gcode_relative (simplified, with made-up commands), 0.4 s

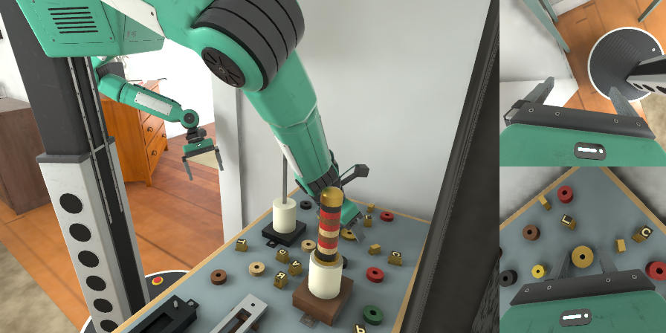R 624 -106 801, 48 26 -84, 49 -87 1, 55. L 166 264 777, 29 -28 -92, -88 -46 -14, 110. Base. Camera 451 -747 1254, -11 91 -40, 99 10 -3

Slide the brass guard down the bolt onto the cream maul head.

T1 G91 G1 X-1.0 Y-0.2 Z-4.4 A0.1 B-0.4 C-0.1 S14.8
